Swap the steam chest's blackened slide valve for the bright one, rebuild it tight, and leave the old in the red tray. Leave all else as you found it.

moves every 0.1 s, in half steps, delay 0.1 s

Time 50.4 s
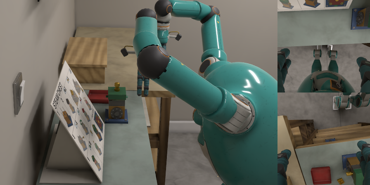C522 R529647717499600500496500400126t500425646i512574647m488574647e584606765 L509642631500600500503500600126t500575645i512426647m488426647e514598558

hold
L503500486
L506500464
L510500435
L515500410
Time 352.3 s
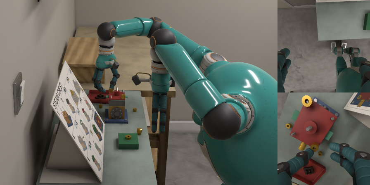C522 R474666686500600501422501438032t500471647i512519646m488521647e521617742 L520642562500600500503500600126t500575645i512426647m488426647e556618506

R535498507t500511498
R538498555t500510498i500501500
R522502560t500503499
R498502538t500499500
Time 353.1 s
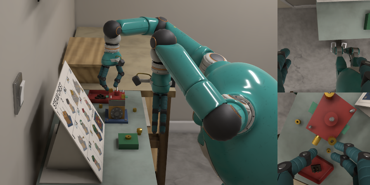C522 R478666695500600500421500438027t500478645i512525647m488521647e528618750 L520642562500600500503500600126t500575645i512426647m488426647e556618506

R496500461i500497499e481492476
R518500462i500501501e495488488
R520498476i500503501
R508500493
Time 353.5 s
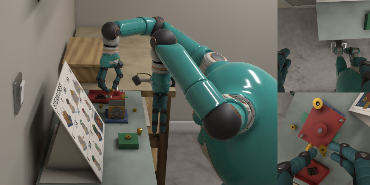C522 R478666687500600500422500438025t500478645i512519646m488521647e524617745 L521642561500600500503500600126t500575645i512426647m488426647e556618506

hold
hold
R492500507
R481500510
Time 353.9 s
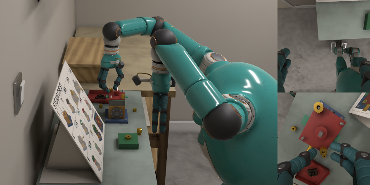C522 R478666687500600500422500438026t500478645i512521646m488521647e524617745 L521642562500600500503500600126t500575645i512426647m488426647e556618506

R473500499
R474500486
R489500478
R507500474
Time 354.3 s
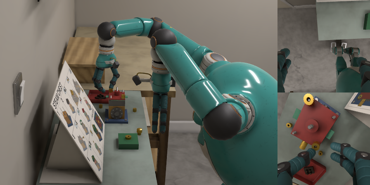C522 R473666687500600500421501438030t500474646i512521646m488521647e522617743 L521642562500600500503500600126t500575645i512426647m488426647e556618506

R517500468t500506499
R526500469t500508499
R536498506t500511498
R538498552t500511498
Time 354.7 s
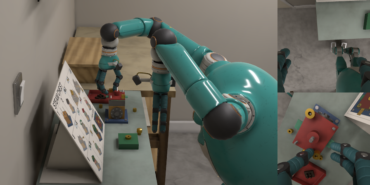C522 R478666683500600500422500438029t500475646i512521646m488521647e521617742 L521642562500600500503500600126t500575645i512426647m488426647e556618506

R520500559t500503499
R498500538t500499500
R484502530t500497500
R474504531t500497501i500493499m500497499e505496503
